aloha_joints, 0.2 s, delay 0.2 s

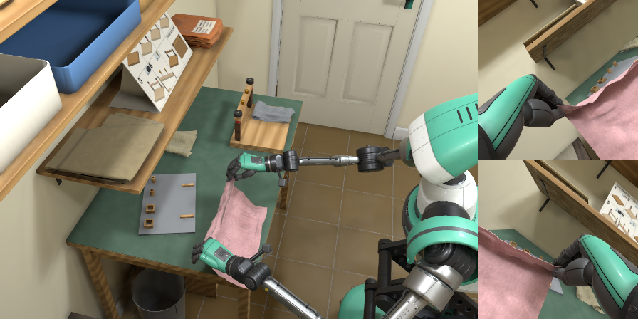R joints 47 26 -37 92 3 -36 38, 714 -105 144, 64 16 -75, 73 16 66, 0, tips 13 44 125, 21 52 126, 4 48 126, -13 47 121, -28 49 110. L joints 49 47 -38 89 46 -20 11, 712 230 147, 62 -21 -75, -70 27 -66, 0, tips 12 -44 124, 20 -51 126, 3 -49 125, -12 -47 122, -27 -49 109. Torso joints 197. Base. Camera 395 999 1286, 19 -71 -67, -97 -26 0
[0.857, 0.823, -0.660, 1.548, 0.796, -0.345, 0.191, 0.00, 0.012, -0.044, 0.124, 0.020, -0.051, 0.126, 0.003, -0.049, 0.125, -0.012, -0.047, 0.122, -0.027, -0.049, 0.109, 0.820, 0.459, -0.638, 1.606, 0.057, -0.625, 0.668, 0.00, 0.013, 0.044, 0.125, 0.021, 0.052, 0.126, 0.004, 0.048, 0.126, -0.013, 0.047, 0.121, -0.028, 0.049, 0.110, 0.197, 0.000, 0.000, 0.000]

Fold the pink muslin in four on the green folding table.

[0.895, 0.772, -0.713, 1.428, 0.830, -0.245, 0.132, 0.00, 0.017, -0.063, 0.116, 0.020, -0.037, 0.120, 0.004, -0.045, 0.123, -0.012, -0.047, 0.122, -0.027, -0.049, 0.109, 0.826, 0.399, -0.627, 1.488, -0.015, -0.529, 0.678, 0.00, 0.017, 0.063, 0.116, 0.020, 0.039, 0.121, 0.004, 0.042, 0.123, -0.013, 0.047, 0.121, -0.028, 0.050, 0.110, 0.197, 0.000, 0.000, 0.000]
